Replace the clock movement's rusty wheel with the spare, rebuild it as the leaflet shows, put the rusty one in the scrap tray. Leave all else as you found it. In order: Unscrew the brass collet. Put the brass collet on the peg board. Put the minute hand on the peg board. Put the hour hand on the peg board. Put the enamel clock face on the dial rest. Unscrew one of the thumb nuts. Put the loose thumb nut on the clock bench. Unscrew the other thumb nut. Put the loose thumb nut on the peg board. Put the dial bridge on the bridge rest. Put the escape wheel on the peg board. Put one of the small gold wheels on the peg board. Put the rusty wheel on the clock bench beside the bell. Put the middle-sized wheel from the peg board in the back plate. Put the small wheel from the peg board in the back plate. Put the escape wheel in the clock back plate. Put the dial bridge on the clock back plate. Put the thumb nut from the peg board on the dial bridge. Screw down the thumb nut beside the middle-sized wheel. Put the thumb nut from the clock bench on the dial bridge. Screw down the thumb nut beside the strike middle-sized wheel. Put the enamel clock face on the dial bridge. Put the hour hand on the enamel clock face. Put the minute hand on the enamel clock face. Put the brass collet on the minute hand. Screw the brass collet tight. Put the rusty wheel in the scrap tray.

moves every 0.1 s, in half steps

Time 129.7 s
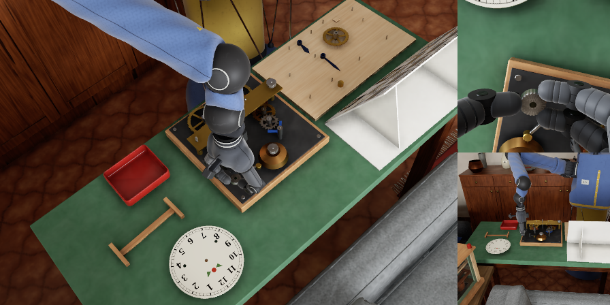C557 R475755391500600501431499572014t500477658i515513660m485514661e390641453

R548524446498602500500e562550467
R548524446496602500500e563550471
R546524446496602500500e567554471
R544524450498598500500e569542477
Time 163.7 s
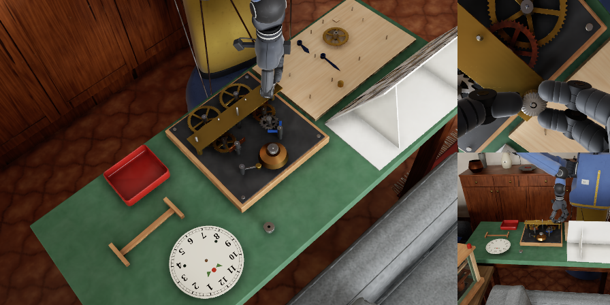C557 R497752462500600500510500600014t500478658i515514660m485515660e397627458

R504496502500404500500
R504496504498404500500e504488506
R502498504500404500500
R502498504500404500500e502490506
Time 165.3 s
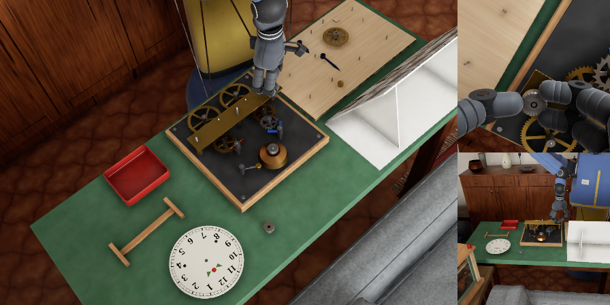C557 R498752462500600500472500404014t500478658i515514660m485515660e402613465

R500498502500406498500e504488508
R500498502500438498500
R500496502500476500500
R500498502
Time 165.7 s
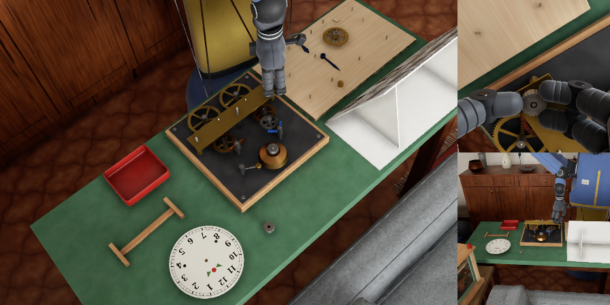C557 R498752462500600501510501400014t500478658i515514660m485515660e403611467

hold
Rt500505498m500496499
R500498502500504500500t500502499i500499499m500498499
R500498502500506500500t500499500i500501500m500501500
R500498502500508500500t500498500i500502500m500502500
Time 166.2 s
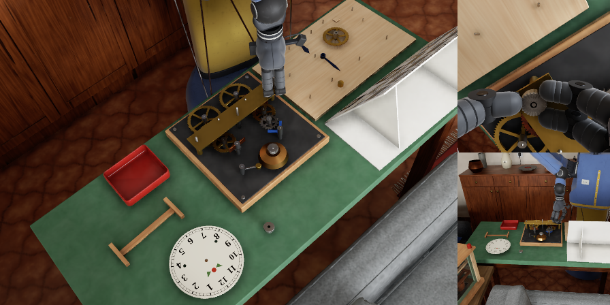C557 R498752462500600501507501400016t500477658i515515660m485516660e403611467

R500498502498512500500t500497500i500503500m500503500
R500498502498540500500t500496500i500504500m500504500
R502496504500574500500t500495500i500509500m500507500
R502496502500592500500t500499500i500509500e490518490
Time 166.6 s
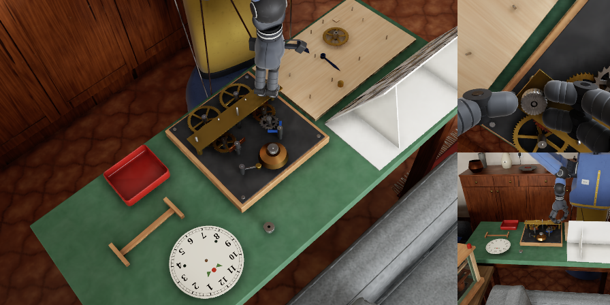C557 R498752462500600500467500406026t500472658i515521660m485521660e402613465

R502498502500596500500t500501500i500506500
R502498504500596500500i500502500e490520490
R500498502500594500500t500502500
R500498502498594500500i500499500
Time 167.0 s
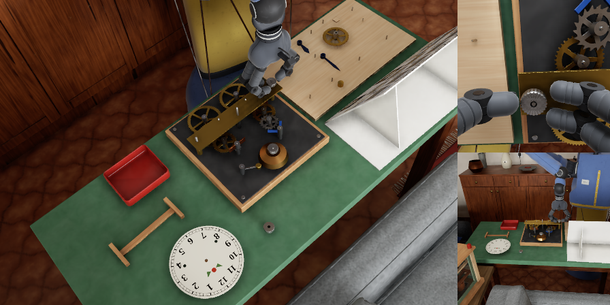C557 R498752462501600500412501452028t500474658i515525660m485524660e400617464

R502498504498596502500e496516490
R502498504500596502500
R504496502500594500500e494516492
R500498502500594500500
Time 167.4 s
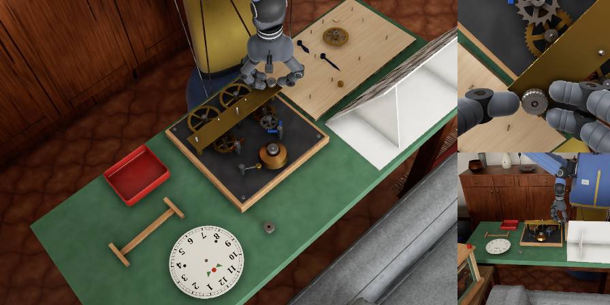C557 R498751462500600500403500523027t500475658i515524660m485524660e399620462

R500498504500596500500e492516492
R502498504500596500500
R502498502500594500500
R500498502500594502500e496516492
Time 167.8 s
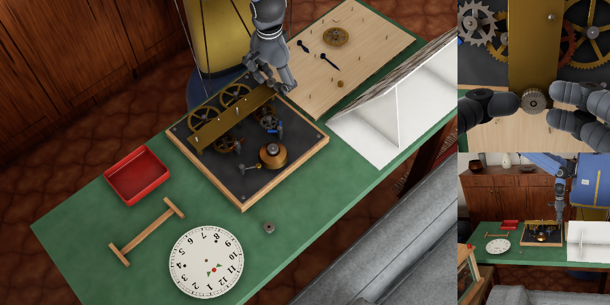C557 R498752462500600500444500583027t500475658i515524660m485524660e397624460

R502498502500596502500
R502496504498596500500e496512494
R500498502498594500500
R500498502500594500500
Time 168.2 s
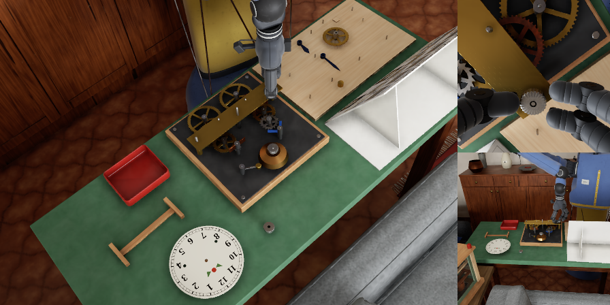C557 R498752462500600499514501599027t500475658i515524660m485524660e397626459

R502498502500594500500e496518492
R502498502500596502500
R502498504500596502500e496516492
R502498504500594500500
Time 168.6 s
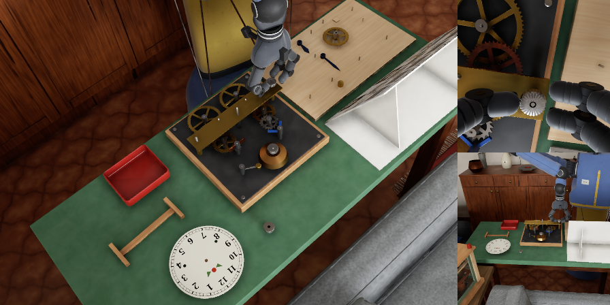C557 R498752462500600500577500564027t500475658i515524660m485524660e397629457

R502496502500594500500e492514494
R500498502500594500500
R502498504500570500500
R502498504500530500500
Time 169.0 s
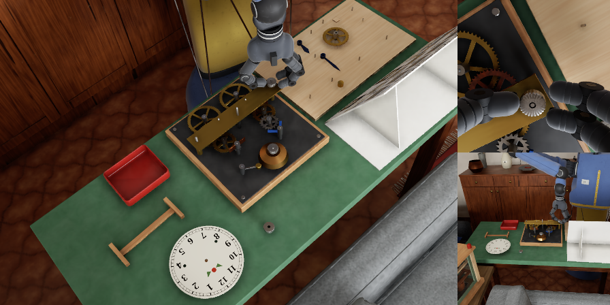C557 R498752462500600500599500511027t500474658i515524660m485524660e396632456

hold
hold
Rt500505500i500495500m500495500
R500498502500496500500t500500501
R500498502500494500500t500499500m500495500
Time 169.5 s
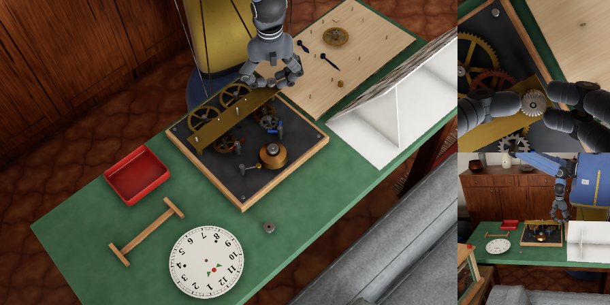C557 R498752462500600500599500513022t500476659i515520660m485520660e396632456

R502498502500494500500i500495500m500495500
R502498502500494500500i500495500m500495499e500496502
R502496502500494500500m500495500e500498502
R502496504498496500500i500495500m500495500e498502500
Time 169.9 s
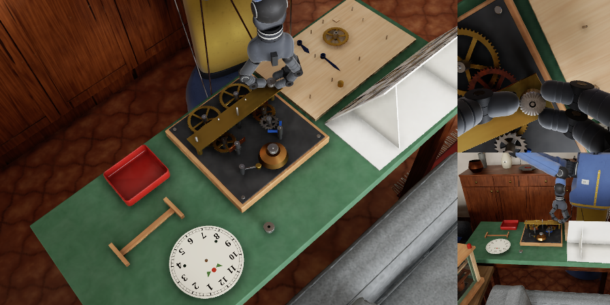C557 R498752462500600500599500517019t500474659i515515660m485515660e396631456

R500498502498490500500i500495500m500500501e498502500
R500498502500458500500i500495500m500501500
R500498504500424500500t500504499i500499499m500498499e500496504
R500498502500408500500t500506498i500498498m500496498
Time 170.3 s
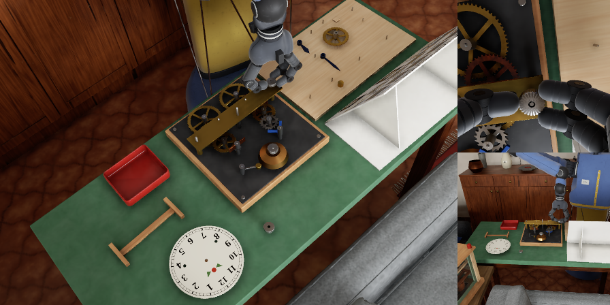C557 R498752462500600500584500554017t500475658i515514661m485515660e396630457

R500498502500406500500t500508497i500497497m500494497e500490504
R500498502500408500500t500506498i500496498
R502496502500408500500t500506498i500495498m500494498e502490506
R502496502500408500500
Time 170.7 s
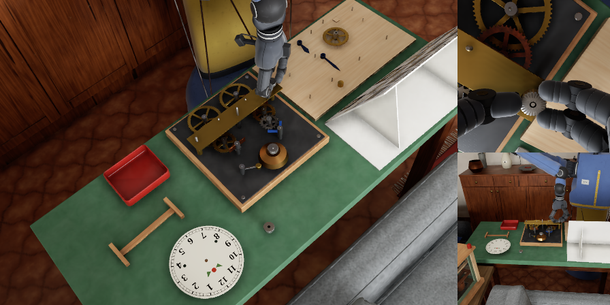C557 R498752462500600500528500596014t500477658i515514660m485514660e397627458

R502496502500408500500i500495498e502490504
R502496502500408500500
R502498502500408500500e502488506
R502498502500406500500
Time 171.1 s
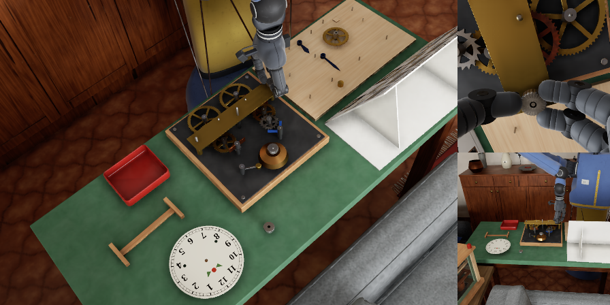C557 R498752462500600500458500591014t500477658i515514660m485514661e398624459

R502496502500406500500
R502498502500408500500e500490504
R502498502500408500500
R502496502500408500500e502488506
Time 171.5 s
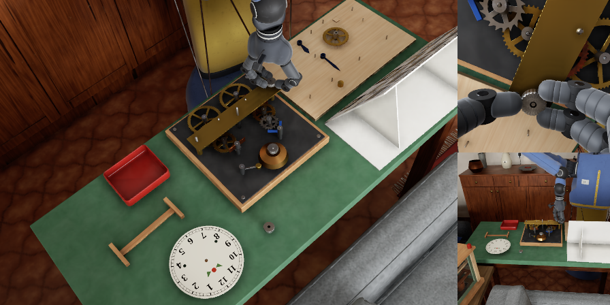C557 R498752462500600500409500541014t500477658i515514660m485514661e399622461

R502498504500408498500
R502498504500408498500e502488508
R502498502500408500500
R502498504500408500500
